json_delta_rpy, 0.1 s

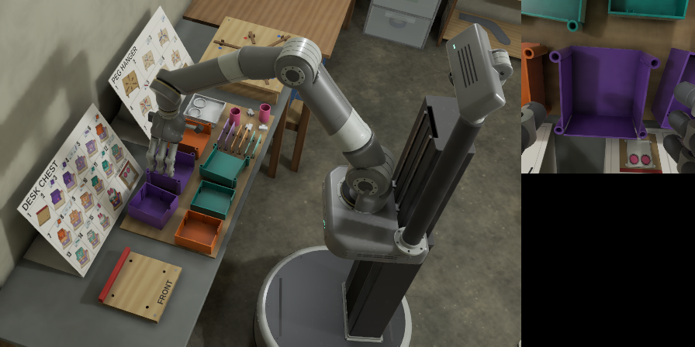R 636 -160 137, 0 0 -100, 26 97 0, 124, tips 0 -75 176, 30 73 178, 0 73 178, -30 73 178. Base. Camera 458 1107 1608, -6 -63 -77, -100 -3 9

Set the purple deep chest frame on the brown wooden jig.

{"arm": {"position": {"x": 0.6, "y": -2.1, "z": -11.2}, "rotation": {"roll": 0.0, "pitch": 0.0, "yaw": -0.2}, "grip": 0.82}}
